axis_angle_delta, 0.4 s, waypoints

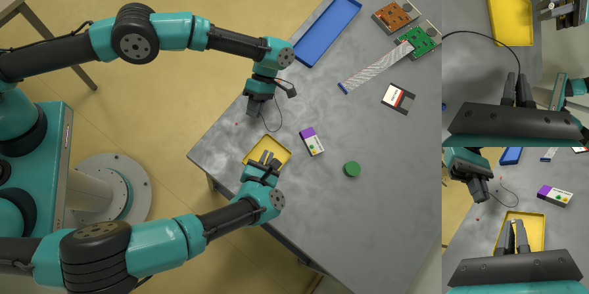R 801 -10 75, 41 81 -42, 89 -45 0, 7. L 777 144 58, -25 -75 -61, -69 -30 66, 7. Camera 648 -202 893, 2 27 -96, 100 -6 1

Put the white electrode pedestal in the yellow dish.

right gripper: 0.0
left position: -0.4 0.3 -0.7; rotation: 0.49 -0.25 -0.83 17.3; gripper: 0.0
